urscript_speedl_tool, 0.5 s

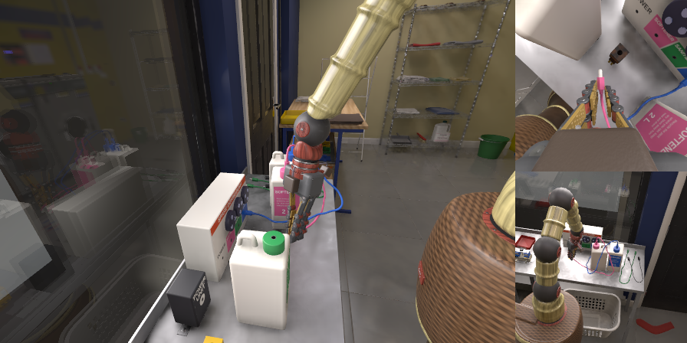R 75 431 509, -15 98 -12, -57 1 82, 14. Camera 539, -2 44 90, 100 5 0

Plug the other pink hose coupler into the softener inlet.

speedl(in_tool([0.066, 0.081, 0.038, 0.10, 0.11, 1.09]), a=5)
rq_move(255)
